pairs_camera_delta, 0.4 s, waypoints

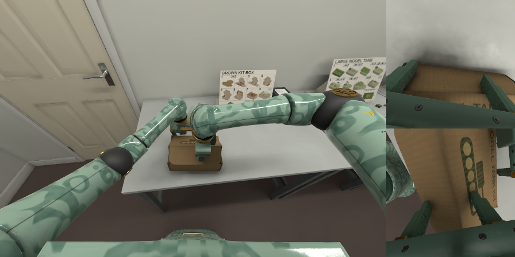R 31 85 515, 0 52 85, 0 -85 52, 69. L -31 43 684, 18 62 76, 98 -10 -15, 110. Base. Head 0 49. Camera 1399, 0 -66 -75

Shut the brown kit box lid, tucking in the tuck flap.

R: position x=+0 y=-2 z=+18 rotation rx=+10.0 ry=-0.3 rz=-0.2 grip=-12 | L: position x=+0 y=+1 z=+0 | base forward=+0 left=+0 turn_left=+0.0
